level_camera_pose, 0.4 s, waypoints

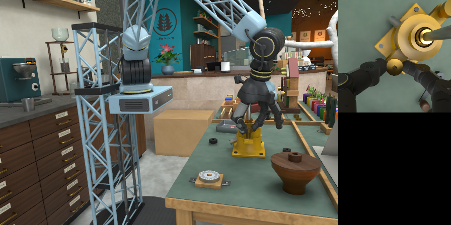R 254 241 810, -8 95 30, 92 -5 40, 21, tips 0 -23 175, 30 108 170, 0 21 177, -30 104 171. Camera 349, -1 21 98, 100 6 0
R563560453492595530592495540021t500500500i500500500m500500500r500500500

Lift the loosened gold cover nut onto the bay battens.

R564559453484595527577495563006t500518493i500496502m500473488r500491505
